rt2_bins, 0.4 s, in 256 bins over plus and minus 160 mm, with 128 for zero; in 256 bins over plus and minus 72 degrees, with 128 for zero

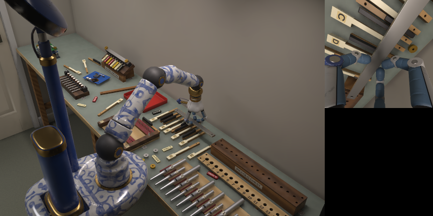R 621 117 78, 3 0 -100, 100 2 3, 20, tips 0 -26 133, 8 10 130, -11 10 129. Base. Camera -346 -938 1153, 48 67 -57, 81 -59 -2

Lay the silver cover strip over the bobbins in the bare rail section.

0 81 180 130 128 128 128 246 128 128 128 129 127 129 127 127 128 128 128 128
